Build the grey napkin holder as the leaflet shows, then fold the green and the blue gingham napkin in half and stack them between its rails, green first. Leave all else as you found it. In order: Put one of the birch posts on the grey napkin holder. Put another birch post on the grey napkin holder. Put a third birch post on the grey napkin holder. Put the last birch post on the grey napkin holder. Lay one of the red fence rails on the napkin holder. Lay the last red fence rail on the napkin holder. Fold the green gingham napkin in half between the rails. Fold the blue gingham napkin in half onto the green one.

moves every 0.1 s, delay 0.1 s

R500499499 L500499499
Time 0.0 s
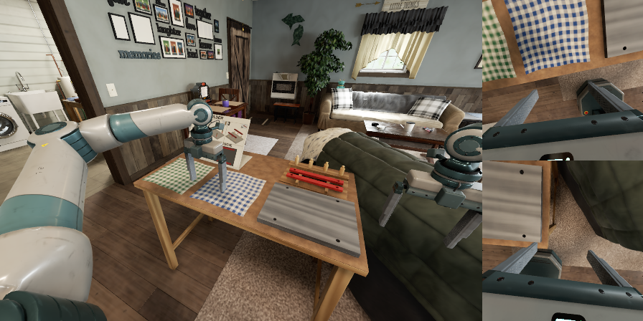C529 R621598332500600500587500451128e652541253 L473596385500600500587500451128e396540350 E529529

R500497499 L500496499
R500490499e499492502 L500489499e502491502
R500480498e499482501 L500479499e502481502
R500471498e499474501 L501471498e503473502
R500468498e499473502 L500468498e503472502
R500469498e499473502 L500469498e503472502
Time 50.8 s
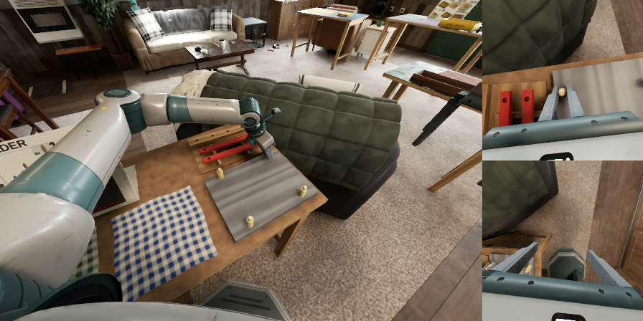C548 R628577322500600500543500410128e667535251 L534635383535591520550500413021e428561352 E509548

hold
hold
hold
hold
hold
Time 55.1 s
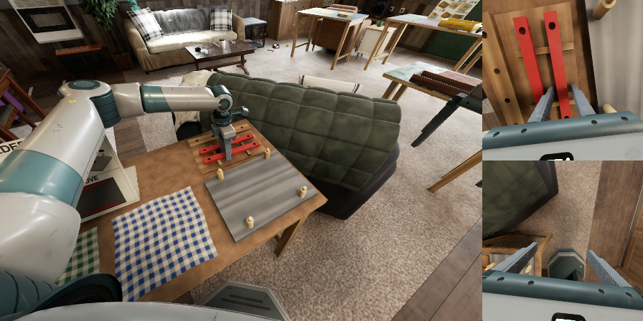C548 R628578322500600500543500410128e667535251 L488639387500600500543500410046e414554349 E509548

L499499499
hold
L499499499500500500460
L499499499500500500460
L499499499500500500475
hold
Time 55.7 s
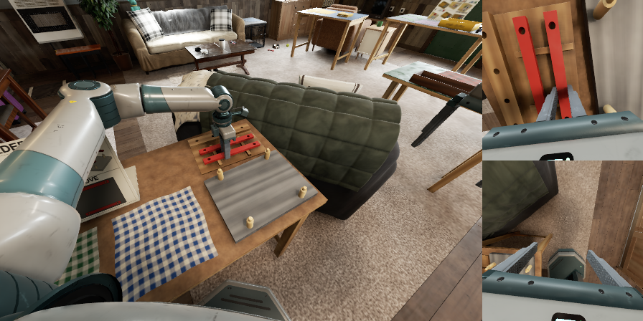C548 R628578322500600500543500410128e667535251 L488639387500600500543500410025e414554349 E509548

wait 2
L499488499
L499476499
L500460500
L500451497
L504446490e499472499
L509447479500499500500e501471499
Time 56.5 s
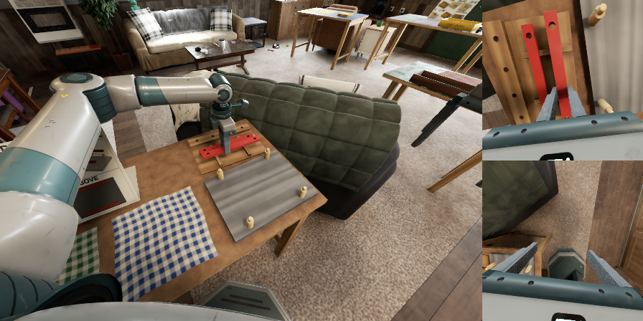C548 R628578322500600500543500410128e667535250 L488629387500600500543500410025e413549349 E509548

L517456466500498500500e503473499
L522465455
L526473448499497500500
L527475446499497500500
L528477446499497500500
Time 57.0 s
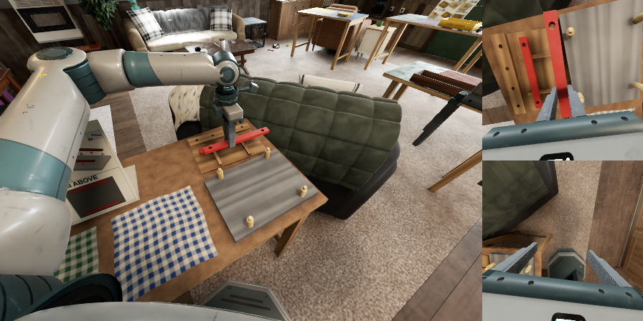C548 R628577322500600500543500410128e667535251 L495609373500600501545501411025e414537348 E509548

L526477449499497500500
L522481457e519486503
L516485467499498500500e515488502
L509491480e509492501
hold
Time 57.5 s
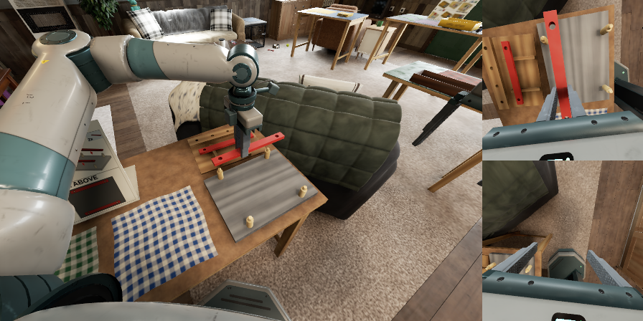C548 R628577322500600500543500410128e667535251 L506601354499600501548501412025e421530349 E509548

hold
hold
hold
hold
hold
hold
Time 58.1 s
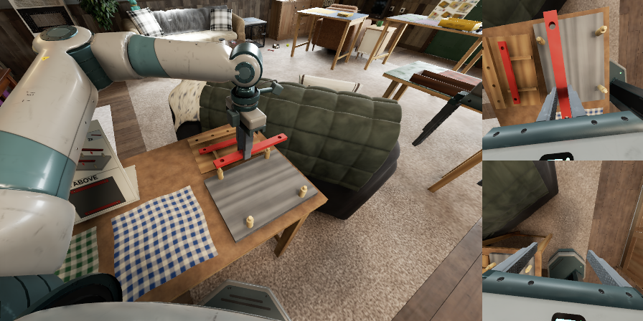C548 R628577322500600500543500410128e667535251 L507600351500600500549500413025e422529349 E509548

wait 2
L495508509
L491518519
L486531531
L484538536
L487540529501499499500
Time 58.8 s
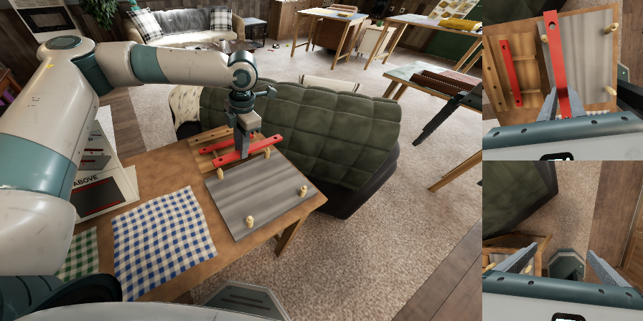C548 R628577322500600500543500410128e667535251 L504607359499600499549500413025e420533350 E509548

L492538518
L496532507e499517501
L498526502
L499521500
L499517499
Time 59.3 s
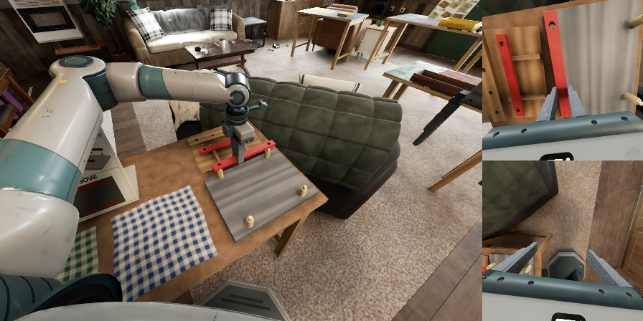C548 R628576322500600500543500410128e667535251 L502621365500600500550500413025e418542350 E509548

L499515499
L499514499
L499509499
hold
hold
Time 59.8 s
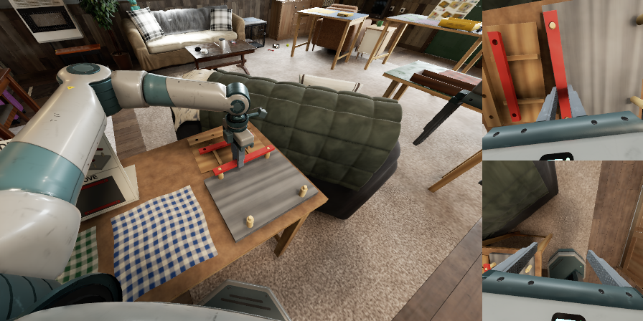C548 R628576322500600500543500410128e667535251 L502627365500600500550500413025e419546351 E509548

hold
L499501499500500500523
hold
L499500499
hold
hold
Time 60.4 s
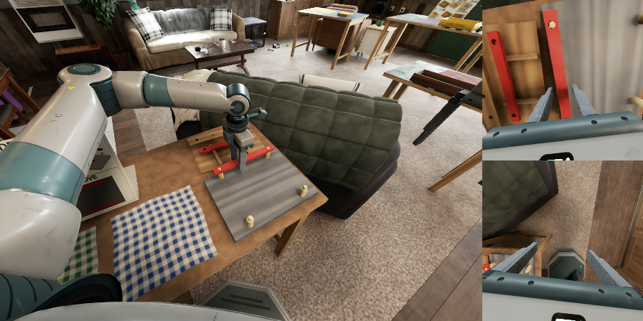C548 R628576322500600500543500410128e667535251 L502627365500600500550500413048e419546350 E509548

hold
hold
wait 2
L499486499
L499472500
L497457505
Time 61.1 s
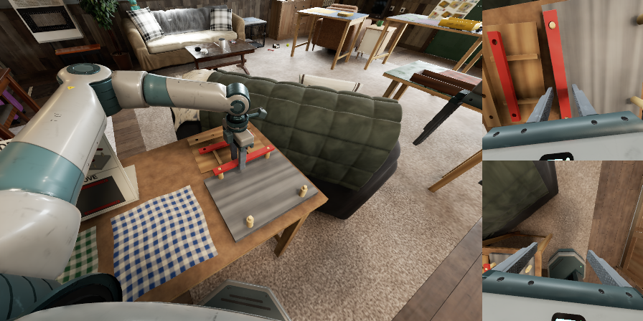C548 R628576322500600500543500410128e667535251 L502626365500600500550500413048e419545350 E509548

L492453512500501500500
L484462528500502500500e491480496
L476476542500503500500
L471487553500503500500
L470492556500503500500
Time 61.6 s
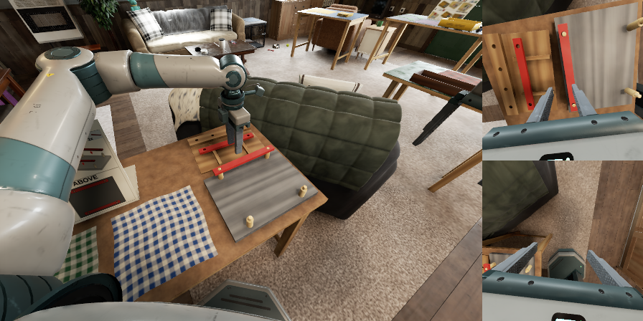C548 R628577322500600500543500410128e667535251 L498611373500600501548500412048e416537349 E509548

L470493556
L472493553501502500500
L476494544501502500500
L481495533501502500500e508499503
L488497519
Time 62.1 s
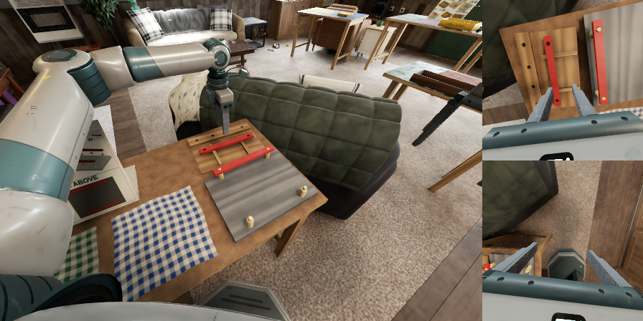C548 R628577322500600500543500410128e667535251 L486608396500600499545499411048e415539349 E509548

L494498509
hold
hold
hold
hold
hold
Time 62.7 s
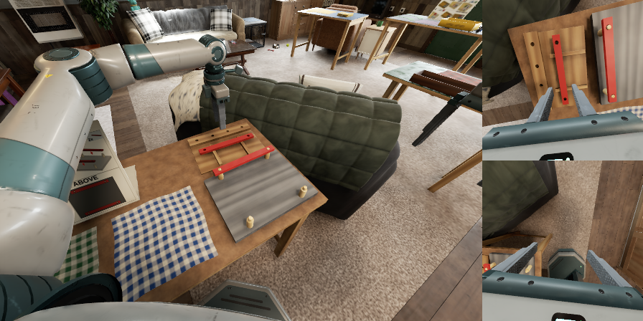C548 R628577322500600500543500410128e667535251 L483608401500600500544500410048e415538349 E509548

hold
L498512499500500500497
L497526498500501500497
L495545498
L494554498e499528501
L495556498
L496551498
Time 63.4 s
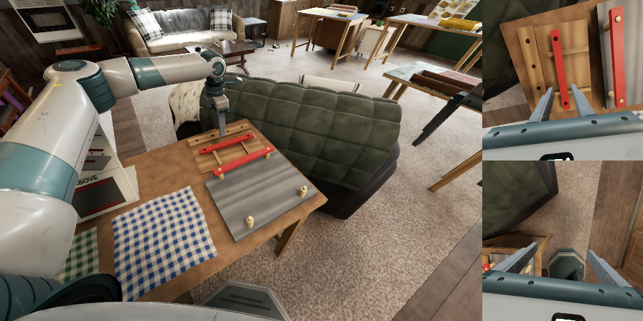C548 R628577322500600500543500410128e667535251 L482620401500600500543500410045e415545349 E509548

L498541498
L499532499
L499520499
hold
hold
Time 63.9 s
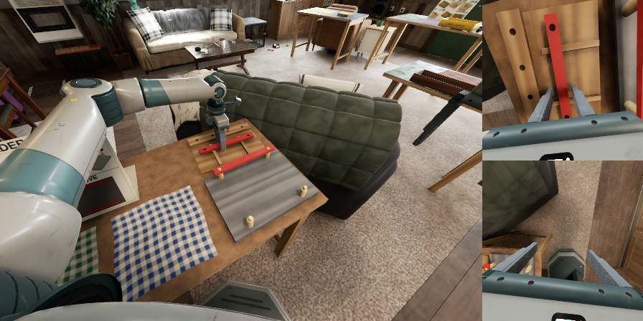C548 R628577322500600500543500410128e667535251 L482637401500600500543500410045e415554349 E509548

hold
L499499499500500500460
L499499499500500500460
L499499499500500500460
L499499499500500500490
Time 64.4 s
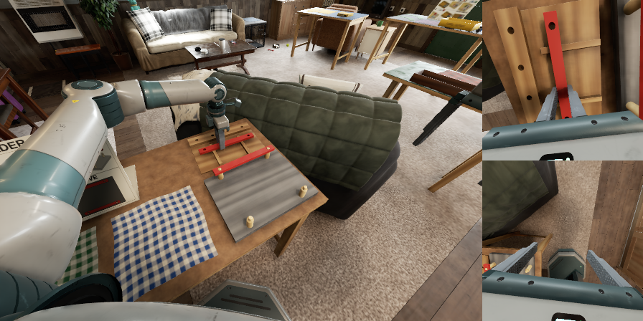C548 R628577322500600500543500410128e667535251 L482638401500600500543500410025e415554349 E509548

L499499499500500500490
L499499500500500500490
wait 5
L499487499
L499474499
L500457499e498477501
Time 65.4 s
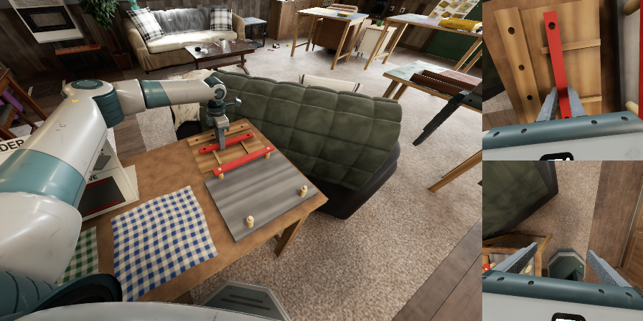C548 R628577322500600500543500410128e667535251 L482636401500600500543500410025e415554349 E509548

L500449496e498472499
L506446486e497470498
L513452472500499500500e497475498
L522464457e498479498
L527475447499499500500
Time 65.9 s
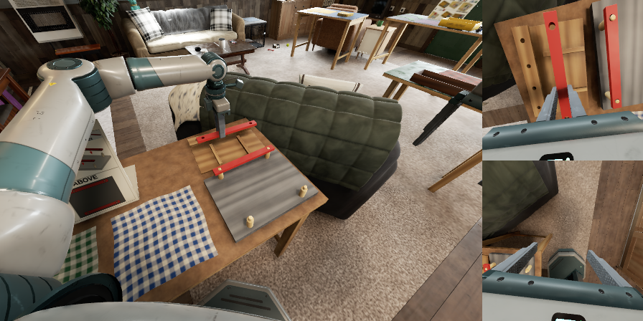C548 R628577322500600500543500410128e667535251 L484616396500600501543501410025e413543349 E509548

L529483442499499500500
L530486441499498500500
L530487440
L530487440499498500500e515488503
L530487440
